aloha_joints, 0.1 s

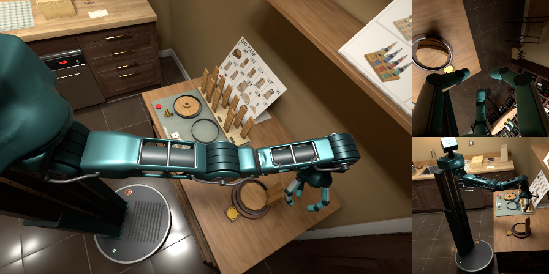R joints -5 74 42 7 -103 110, 702 -9 335, 4 -51 -86, -28 -83 48, 46, tips 0 -32 153, 27 15 152, -27 16 152. Torso joints 811. Base. Camera 342 -157 925, 8 50 -86, 99 5 12
[-0.087, 1.292, 0.740, 0.125, -1.798, 1.915, 0.31, 0.000, -0.032, 0.153, 0.027, 0.015, 0.152, -0.027, 0.016, 0.152, 0.811, 0.000, 0.000, 0.000]

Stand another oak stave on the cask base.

[-0.087, 1.302, 0.711, 0.125, -1.780, 1.912, 0.31, 0.000, -0.031, 0.152, 0.027, 0.015, 0.152, -0.027, 0.016, 0.152, 0.811, -0.050, 0.000, -0.019]
